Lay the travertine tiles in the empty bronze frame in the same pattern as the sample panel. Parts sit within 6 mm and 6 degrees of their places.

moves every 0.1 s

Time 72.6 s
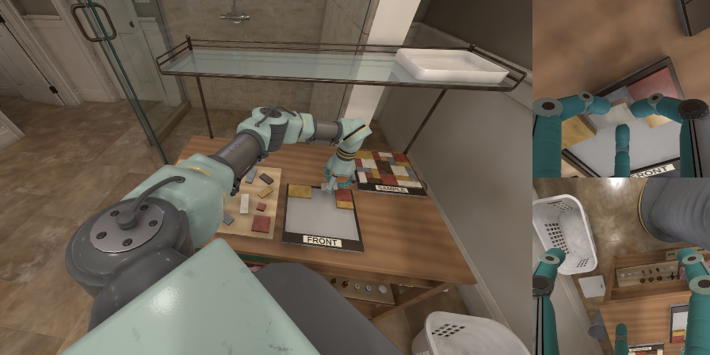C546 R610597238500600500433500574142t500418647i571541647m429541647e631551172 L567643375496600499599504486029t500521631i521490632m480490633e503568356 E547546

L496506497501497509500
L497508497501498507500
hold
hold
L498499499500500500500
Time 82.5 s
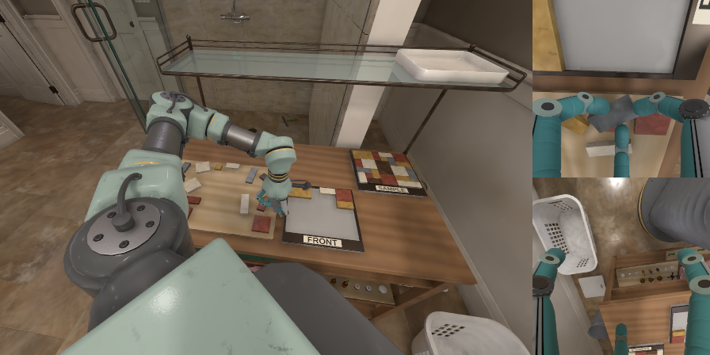C546 R610597238500600500433500574142t500418647i571541647m429541647e631551172 L515642353499600500537500407031t500524632i521489632m479489633e446561361 E547546

L579498513500525499500
L579498513500525499500
L580498514500525500500t500499500
L578498513500524500500m505502498
L571498512501521499500m504501498
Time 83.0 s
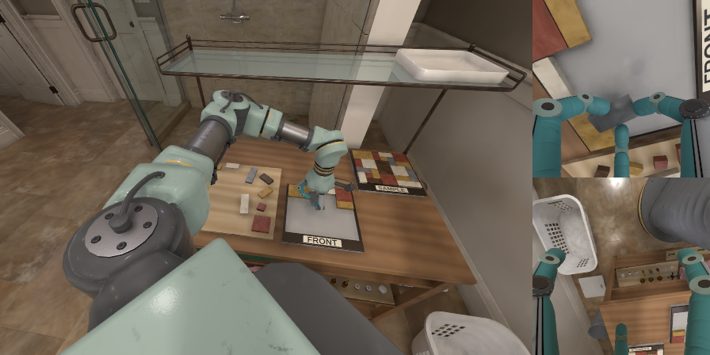C546 R610598238500600500433500574142t500418647i571541647m429541647e631551172 L549642359499600499501499400031t500524632i521489632m479489633e479561363 E547546

L559499509501518499500m505502497
L541503506501513499500t500498499i495502498
L525508504500508499500
L511508502500504499500i495501498
hold
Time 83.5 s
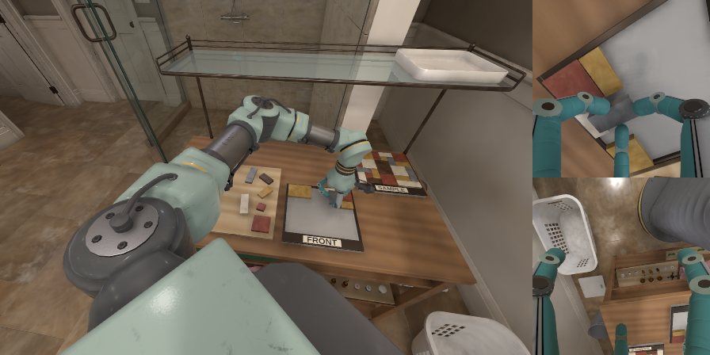C546 R610597238500600500433500574142t500418647i571541647m429541647e631551172 L564645361500600499485499401031t500524632i521489632m479489633e497563359 E547546

hold
hold
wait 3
L498498500
hold
L498498500
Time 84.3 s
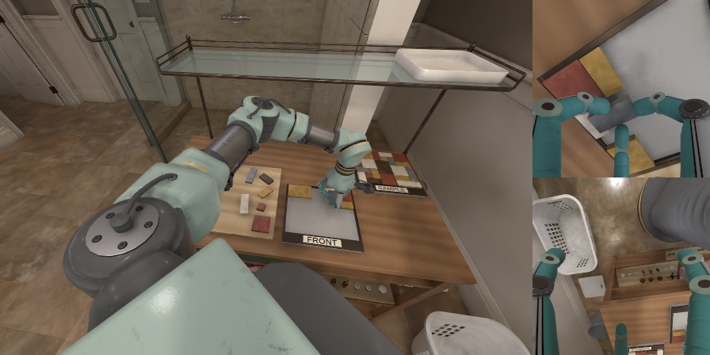C546 R610598238500600500433500574142t500418647i571541647m429541647e631551172 L564645361500600500485500401031t500524632i521489632m479489633e497563359 E547546

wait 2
L499503499500500501500
L499506499500499501500
L499509499
L499508499
L501506500
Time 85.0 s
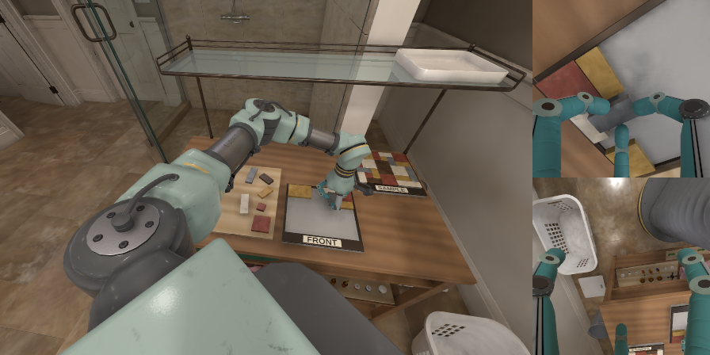C546 R610598238500600500433500574142t500418647i571541647m429541647e631551172 L564648361499600500486500401031t500524632i521489632m479489633e497565358 E547546

L502504501
L502503502
L501503501
L500503500m505501498
hold
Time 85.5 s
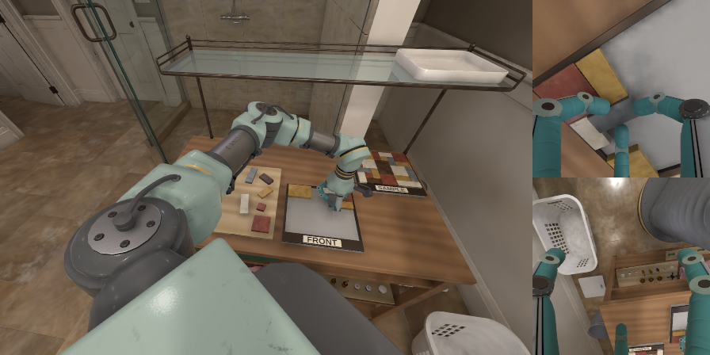C546 R610598238500600500433500574142t500418647i571541647m429541647e631551172 L565650362499600500486500401031t500524632i521489632m479489633e499566358 E547546

hold
Lt500499500i496501498m504501498
hold
Li497501498m503501498
Lt500500499i499500500m501500500
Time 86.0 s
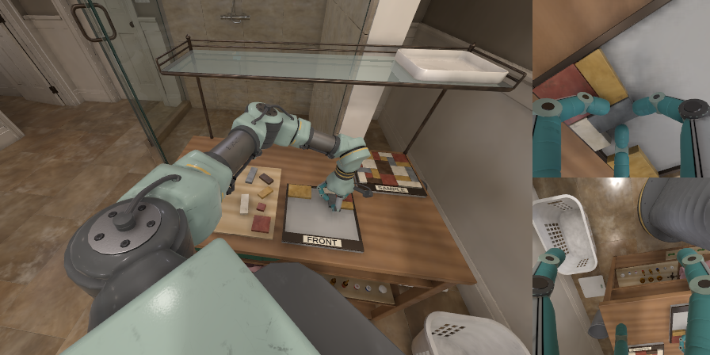C546 R610598238500600500433500574142t500418647i571541647m429541647e631551172 L565650362499600500486500401031t500523632i521489632m479489633e499566358 E547546

Lt500501500i501500500m499500500
Lt500502500i502499500m498499500
Lt500503500i503498500m497498500
hold
hold
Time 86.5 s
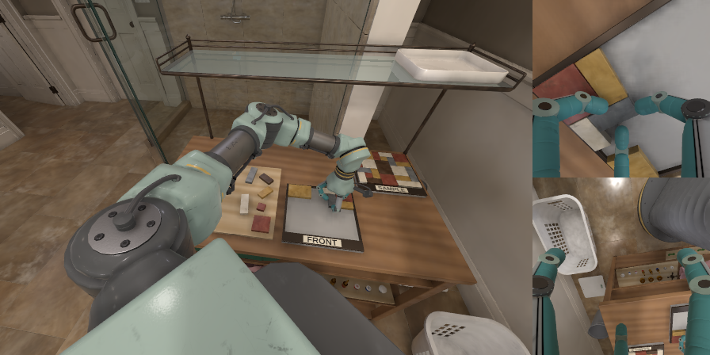C546 R610598238500600500433500574142t500418647i571541647m429541647e631551172 L565650362499600500486500401037t500526632i523487632m476487633e499566358 E547546

hold
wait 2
L499492499
L498486500
L492479502500497500500
L483479506500494500500
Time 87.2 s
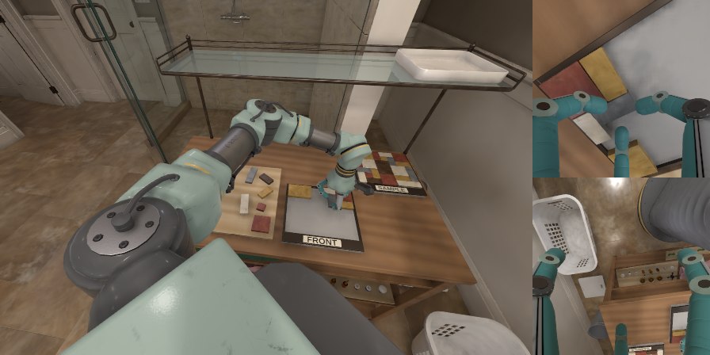C546 R610598238500600500433500574142t500418647i571541647m429541647e631551172 L564647362499600500487500401038t500527632i524487632m476487633e498564358 E547546

L466484513500488500500t500501501
L451491520500482500500
L436497527500477500500m500499500
L429498530500473500500
L424499531500472500500
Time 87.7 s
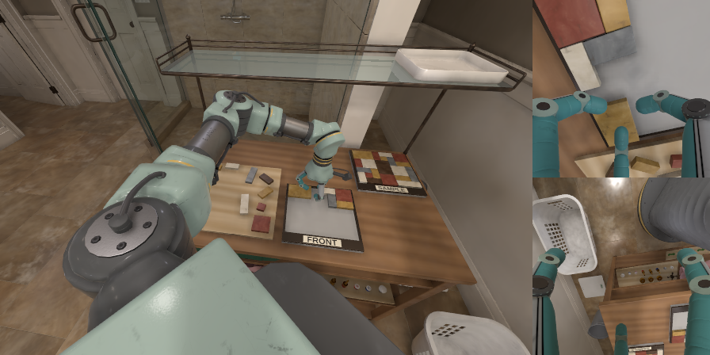C546 R610597238500600500433500574142t500418647i571541647m429541647e631551172 L544643371500600500513500401039t500528633i524487632m476486633e478561363 E547546

L424499531500471500500
L423499531500471500500
L424499532500471500500
L423499532500471500500
L424499532500471500500
